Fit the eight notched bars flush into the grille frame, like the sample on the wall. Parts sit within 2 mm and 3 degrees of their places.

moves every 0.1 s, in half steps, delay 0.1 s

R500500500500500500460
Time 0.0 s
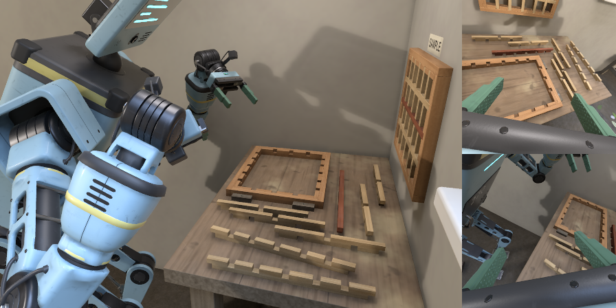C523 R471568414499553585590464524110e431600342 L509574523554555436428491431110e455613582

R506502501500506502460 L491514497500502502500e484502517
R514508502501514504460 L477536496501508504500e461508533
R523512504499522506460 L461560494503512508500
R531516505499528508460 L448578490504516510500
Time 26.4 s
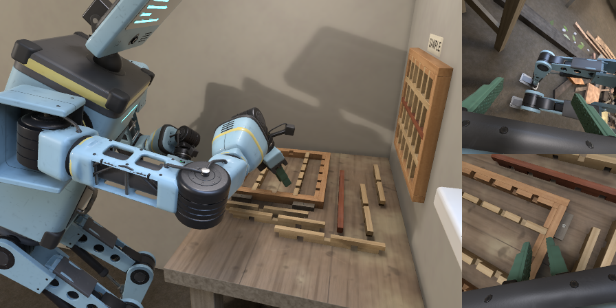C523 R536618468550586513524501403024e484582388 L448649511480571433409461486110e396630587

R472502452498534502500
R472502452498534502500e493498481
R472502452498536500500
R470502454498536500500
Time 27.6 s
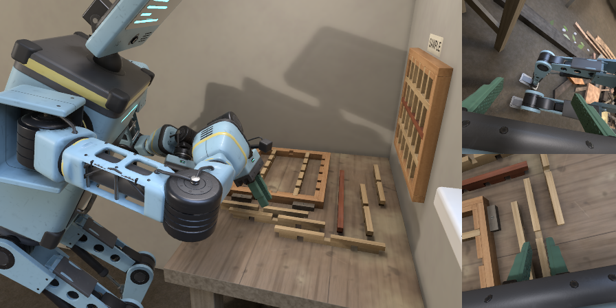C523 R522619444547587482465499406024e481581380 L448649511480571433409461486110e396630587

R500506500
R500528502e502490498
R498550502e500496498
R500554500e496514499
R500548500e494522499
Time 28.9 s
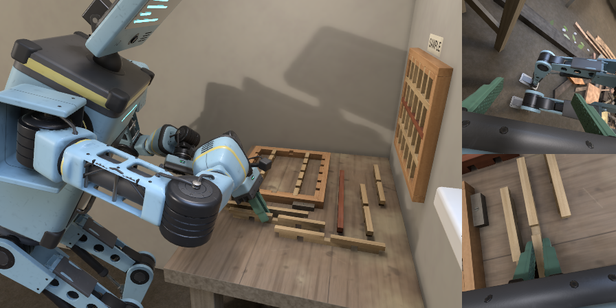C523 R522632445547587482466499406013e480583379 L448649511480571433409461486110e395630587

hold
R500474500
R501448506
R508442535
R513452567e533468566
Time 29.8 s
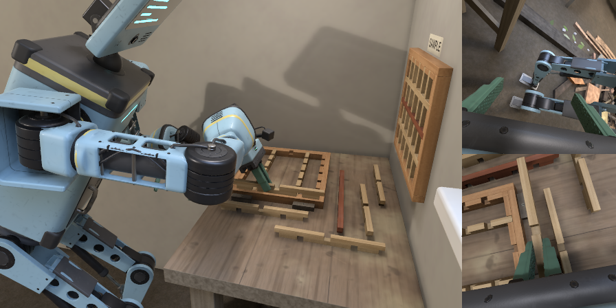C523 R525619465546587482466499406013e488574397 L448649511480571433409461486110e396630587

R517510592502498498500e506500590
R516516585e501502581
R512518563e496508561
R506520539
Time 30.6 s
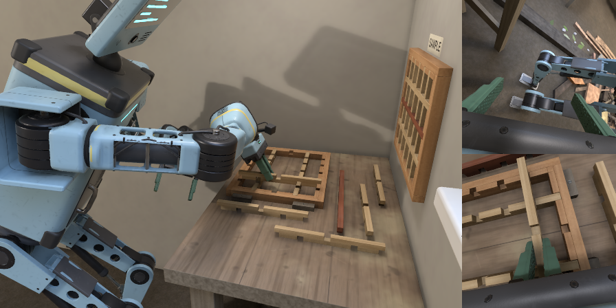C523 R529624488547587483467499406013e489575422 L448649511480571433409461486110e395630587

hold
R498502502
R496504503
R496508503
R498510500
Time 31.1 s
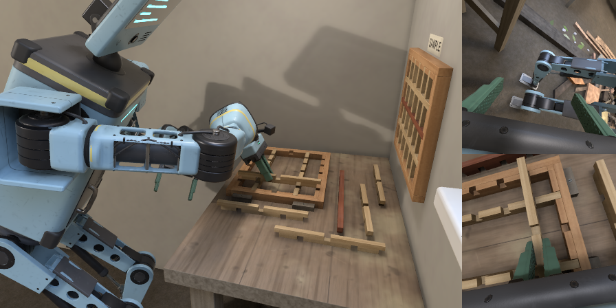C523 R529624489547587483467500406013e488576423 L448649511480571433409461486110e395630587

R500510500
R498508500
R494506503
R496506503
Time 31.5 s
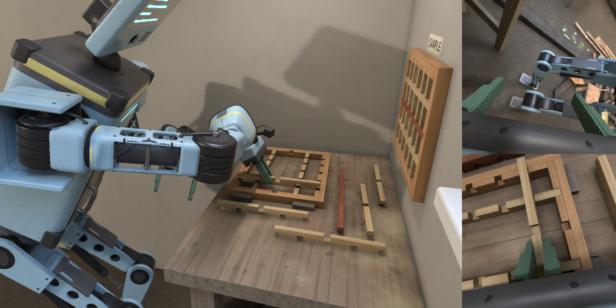C523 R529626489547587483467500406013e488577423 L448649511480571433409461486110e395630587

R500508500
R502510500
R502510500
R500510498
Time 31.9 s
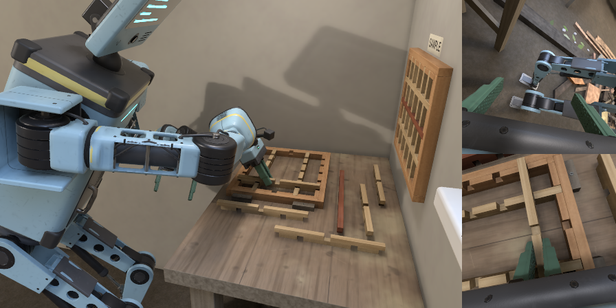C523 R529628489547587483467499406013e488578423 L448649511480571433409461486110e395630587

R497506494
R497506494
R500508498
R500512500
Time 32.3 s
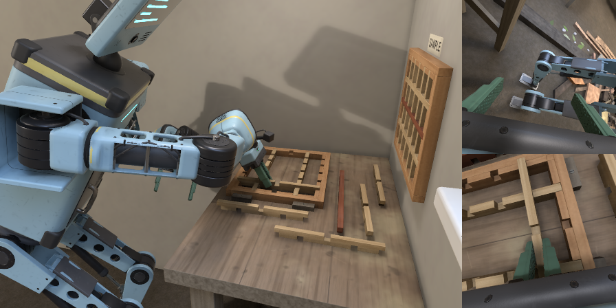C523 R529630489547587484467500405013e488579422 L448649511480571433409461486110e395630587

R500512500
R500510500
R500506500
R500504500
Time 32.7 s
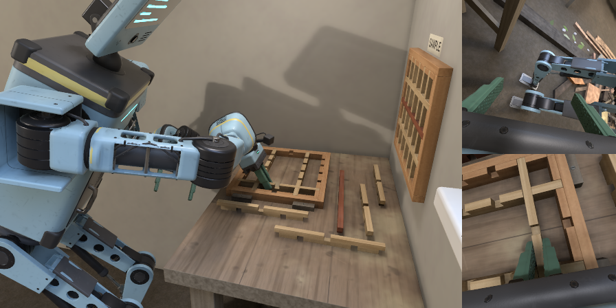C523 R529632489547586483467499406013e488580423 L448649511480571433409461486110e395630587

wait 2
R500502500500500502517
hold
R500500500
R500498500
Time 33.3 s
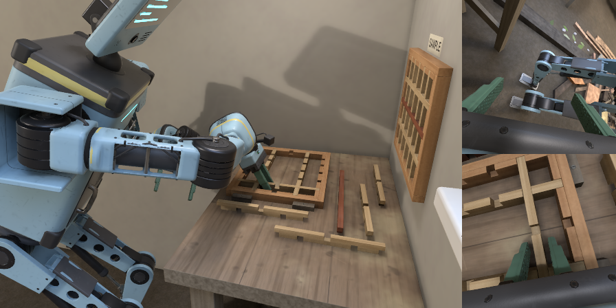C523 R529632489547587483467499405030e488580423 L448649511480571433409461486110e395630587

hold
hold
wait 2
R500472498
R496446490500500500504
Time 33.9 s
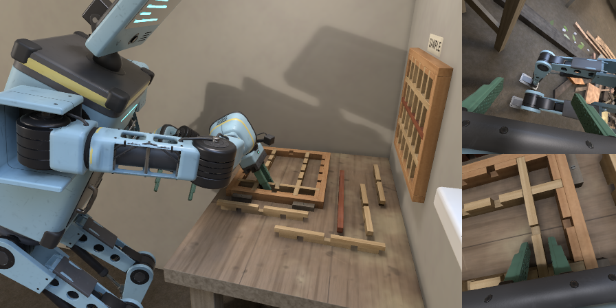C523 R529632489547587483467499406030e488580423 L448649511480571433409461486110e395630587

R484442464
R469452436
R463468419
R460484413e500468411
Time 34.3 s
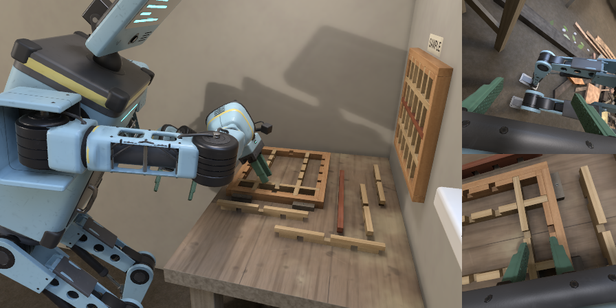C523 R524619479547587484468500405034e489574409 L448649511480571433409461486110e395630587

R460498415e494470414
R463504419e487490421
R469508434498500502500
R478508453
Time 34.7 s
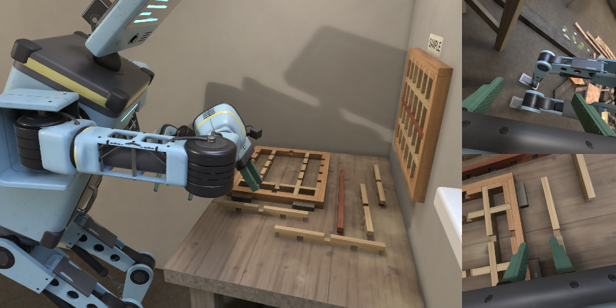C523 R516618461547587484468500405034e487571392 L448649511480571433409461486110e395630587

R488504478
hold
hold
hold
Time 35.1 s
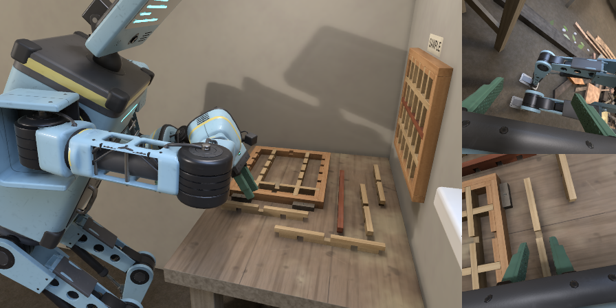C523 R514619457547587483468499405034e486571389 L448649511480571433409461486110e395630587

R500518500
R500536500
R500542500
R500538502
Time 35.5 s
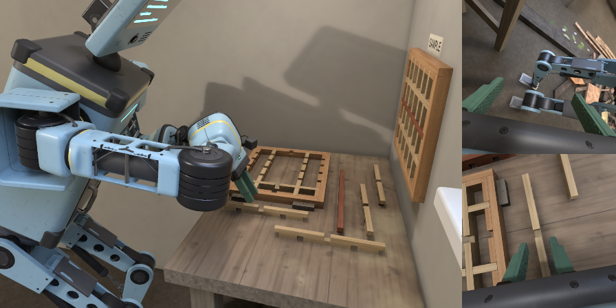C523 R514623457547587483468499405034e486573389 L448649511480571433409461486110e395630587

R500536502
R500528500
R498516500
hold
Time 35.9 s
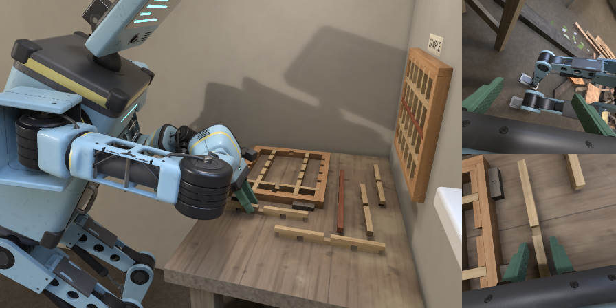C523 R514631457547587483468499405034e485578390 L448649511480571433409461486110e395630587

R500500500
R500500500500500500466
hold
hold
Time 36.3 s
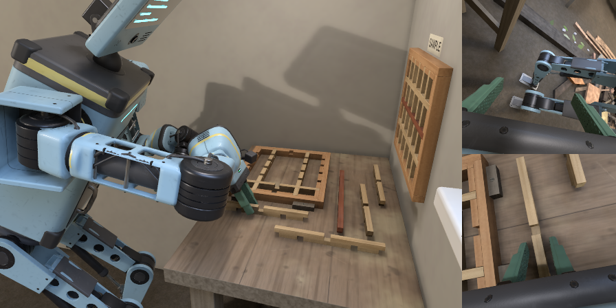C523 R513632457547587483468499405027e485578390 L448649511480571433409461486110e395630587

hold
hold
hold
R502470502
R506442509e509464507
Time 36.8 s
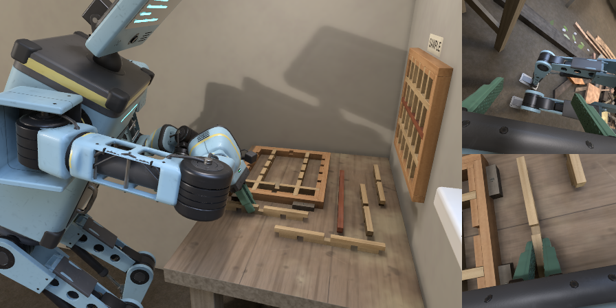C523 R513632457547587483468499405013e485578390 L448649511480571433409461486110e395630587

R516440538
R530454570
R539472589
R542488595500500498500
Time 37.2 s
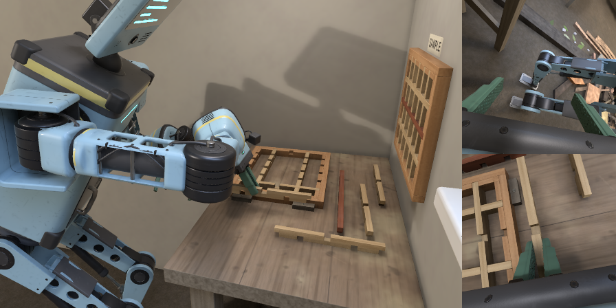C523 R517620465546587483468499405013e488572398 L448649511480571433409461486110e396630587

R542496597
R542500597
R541508593
R538516585
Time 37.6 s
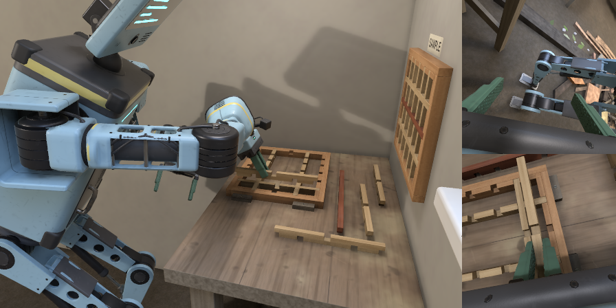C523 R527619489546587482467498406013e489571425 L448649511480572433409461486110e396630587

R529522564
R519524544
R511518520
hold
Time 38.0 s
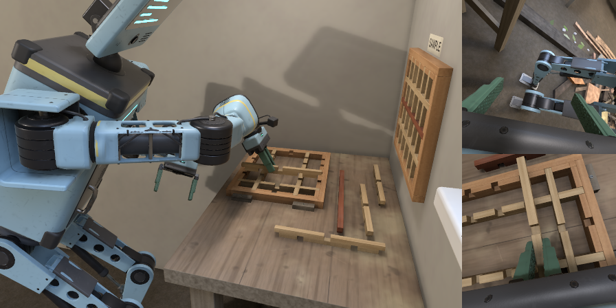C523 R533623501546587483467499406013e486572436 L448649511480571433409461486110e396630587

hold
hold
hold
R500502502
R500506502
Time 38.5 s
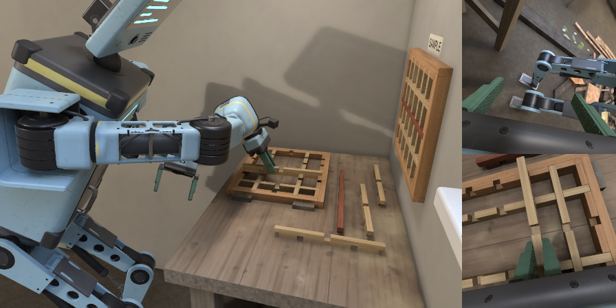C523 R533624501547587483467499405013e486573437 L448649511480571433409461486110e396630587

R500510502
R500510500
R498510500
R496508501
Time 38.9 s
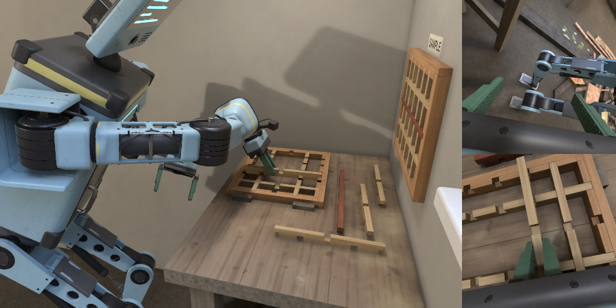C523 R533626502547587483468499405013e486573437 L448649511480571433409461486110e396630587

R494506501
R498506500
R502508500
R502510500
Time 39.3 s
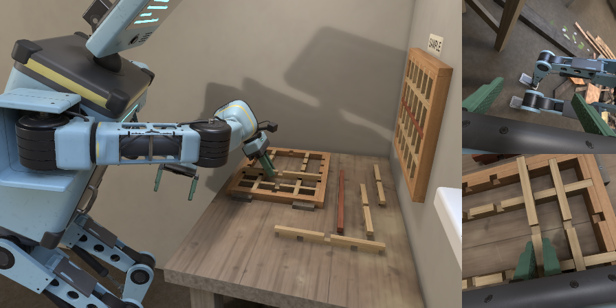C523 R533627502547587483467499405013e486574437 L448649511480571433409461486110e396630587

R502510500
R499508496
R497506494
R499506496
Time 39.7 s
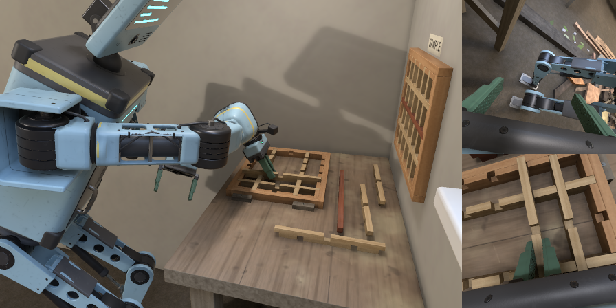C523 R533629501547587483468499405013e486575437 L448649511480571433409461486110e396630587

R500508498
R500510500
R500512500
R500512500
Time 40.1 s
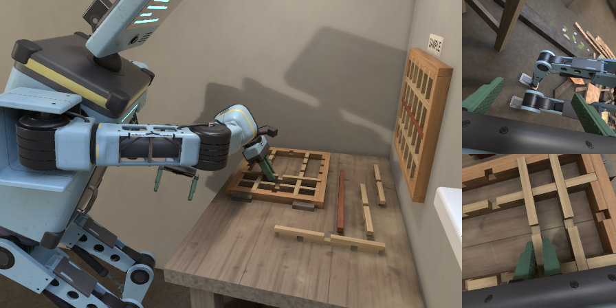C523 R533631501547587483468499405013e485576437 L448649511480571433409461486110e396630587

hold
hold
R500502500500500502517
R500500500
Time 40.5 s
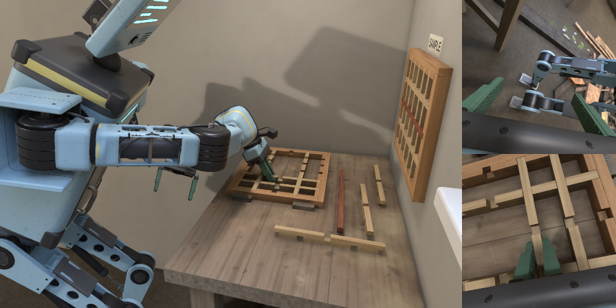C523 R533632501547587483468499405013e485577437 L448649511480571433409461486110e396630587

hold
hold
hold
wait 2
R499470496500500500504
